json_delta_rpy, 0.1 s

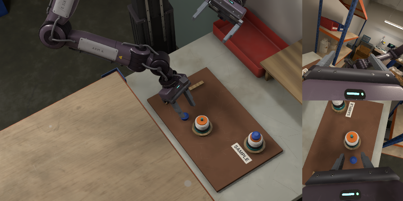R 374 -64 79, 45 23 -86, 47 -88 1, 52. L 315 57 379, 48 -88 -7, -82 -47 31, 110. Base. Camera 1231 -412 1429, -57 15 -81, 38 92 -10

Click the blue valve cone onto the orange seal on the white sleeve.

{"right": {"position": {"x": -4.9, "y": -2.6, "z": -5.5}, "rotation": {"roll": 0.3, "pitch": 0.0, "yaw": 0.0}}}
